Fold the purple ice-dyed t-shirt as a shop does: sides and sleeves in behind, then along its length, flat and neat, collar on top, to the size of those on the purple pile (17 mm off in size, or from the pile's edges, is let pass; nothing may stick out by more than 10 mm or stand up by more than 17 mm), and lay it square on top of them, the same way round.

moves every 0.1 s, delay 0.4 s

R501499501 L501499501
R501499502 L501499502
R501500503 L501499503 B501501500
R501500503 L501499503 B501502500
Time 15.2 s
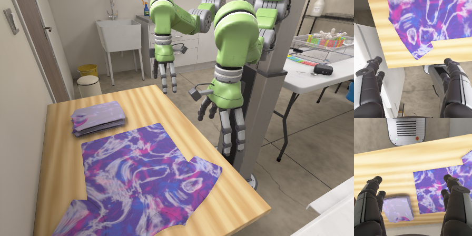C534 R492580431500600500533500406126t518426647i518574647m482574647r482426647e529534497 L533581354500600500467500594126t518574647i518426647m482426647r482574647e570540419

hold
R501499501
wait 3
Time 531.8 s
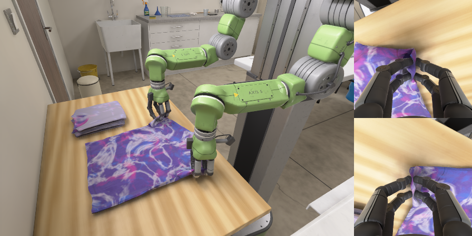C534 R485623433500600500576500435000t519492644i518508644m482509644r482493644e553555469 L525624356499600500510500400000t518509644i518494643m482491644r482507644e598551377

R499497502502500502500t500492501i500509501m500509501r500491501 L501498497497500500500t500507501i500490501m500491501r500509501
R499497502502500502500t500499500i500503500m500502500r500498500 L500497498497500500500t500502500i500498500m500497500r500503500
R500496501501500502500t500494500i500507500m500507500r500494500 L501496499497500500500t500506499i500495499m500494499r500506499
R500495500501500502500t500498500i500502500m500502500r500498500 L501495500497500500500t500501500i500499500m500499500r500501500
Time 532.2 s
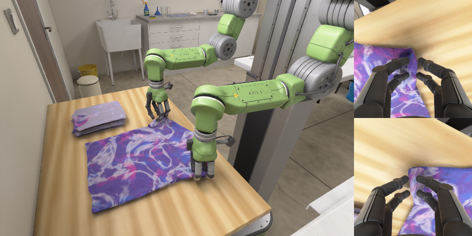C534 R484623434500600501576501435020t519481646i518517646m482517646r482483646e552555468 L525623355500600499510499400022t518520646i518481646m482482646r482518646e598551377

R501493499502500503500t500494500i500505500m500505500r500494500 L500493502497500500500t500504500i500496500m500495500r500505500
R502492498503500503500m500503500 L499492503496500500500m500497500r500503500
R503491497503500504500t500497500r500497500 L498491504495500500500t500503500
R504490495503500504500 L499490506495500500500
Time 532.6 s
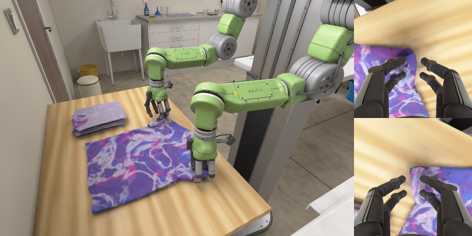C534 R483622435497600503576504435032t519476647i518524647m482524647r482476647e553554469 L525622354500600495509495401034t518525646i518475647m482476647r482524647e598551377

R505491494504500503500 L499490507495500499500
R505492493503500503500 L498492508496500499500
R505492493503500504500 L497493509496500500500
R506493492503500504500 L497494509496500500500
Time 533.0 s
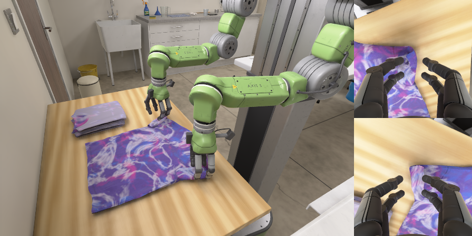C534 R484619434492599507575511435039t519472647i518527647m482527647r482472647e554554470 L524619355500599489509489401039t518528647i518473647m482472647r482528647e599550375

R506495493503500503500 L497495509496500500500
R505497494 L497497508497500499500
R504499495501500501500 L498498507498500499500
R503499495501500501500 L498499506498500500500
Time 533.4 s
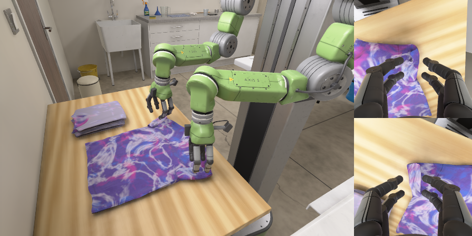C534 R486615431486598512575518436040t519472647i518528647m482528647r482472647e554553472 L523615358501598482509482402040t518528647i518472647m482472647r482528647e599549372

R502500497501500501500
hold
hold
L501499500
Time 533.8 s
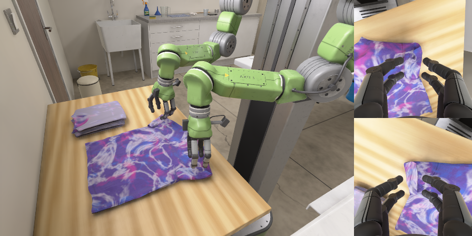C534 R487614428484598514574522436040t519472647i518528647m482528647r482472647e553553473 L522614361502598478509478403040t518528647i518472647m482472647r482528647e598549370

L500499500
R500500500 L498500501
R499500499501500501500 L496501501499499500500
R498501498 L494501502
R498502497501500501500 L493502502498499500500
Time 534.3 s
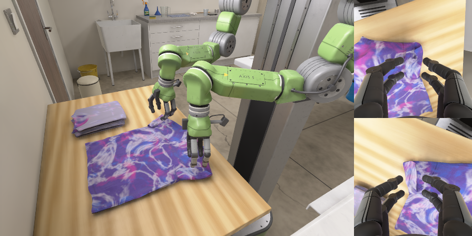C534 R488614428483597515574523437040t519472647i518528647m482528647r482472647e553553473 L522614361502597477509477403040t518528647i518472647m482472647r482528647e597549369

R498502497501500502500 L493502502498499500500
R498503497501500502500 L493503501498498499500
R498504498501500502500 L493503501498498500500
R498504498502500501500 L494504501498498500500
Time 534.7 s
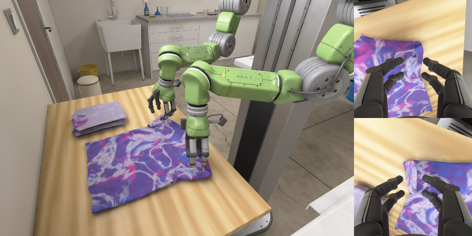C534 R487614427482597516574524437040t519472647i518528647m482528647r482472647e552553473 L521614362502597476510476403040t518528647i518472647m482472647r482528647e596550369

R498505499502500501500 L495505501498499500500
R498505499501500502500 L495506500498499500500
R499506500501500502500 L497507499497498500500
R499507500502500502500 L497507499
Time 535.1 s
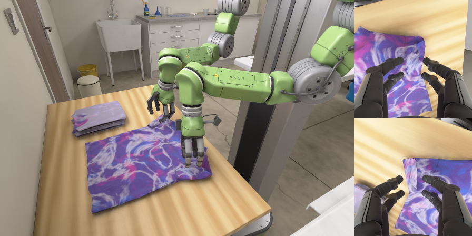C534 R486616426480596517573527437040t519472647i518528647m482528647r482472647e551554472 L517616362503596474512473404040t518528647i518472647m482472647r482528647e592551369

R499507501502500502500 L498507500498499500500
R499507501 L499507499498499500500
R499507501501500501500 L500507499498498499500
R500507501501500502500 L501507499
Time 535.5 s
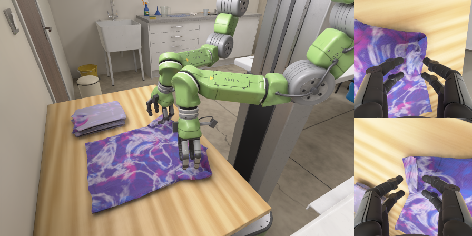C534 R485618426478596519573529438040t519472647i518528647m482528647r482472647e550555471 L515618362504595470514470406040t518528647i518472647m482472647r482528647e589552369

R500506501 L500505499498499500500
R500505502 L501505498
R498503503 L501503497
R497501503 L502501495
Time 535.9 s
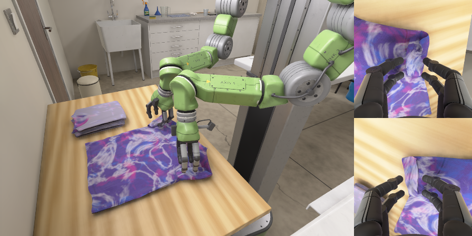C534 R484621426476595522572532438040t519472647i518528647m482528647r482472647e550555471 L515621361506594468516467407040t518528647i518472647m482472647r482528647e587553370

R496499504 L502499493
R496499504 L502500491
R496499504 L502500491
R495500505 L502500491
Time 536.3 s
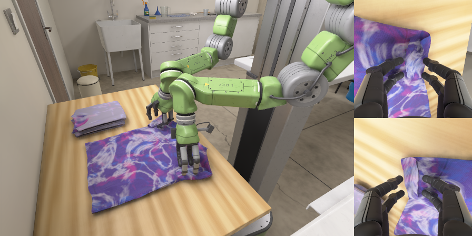C534 R484623427474594522572534439040t519472647i518528647m482528647r482472647e550556471 L515623360506594466517465408040t518528647i518472647m482472647r482528647e586553370

R495500506 L502499490
R495500505501500501500 L502499490
R495499505 L503499489
R494499506 L503500489
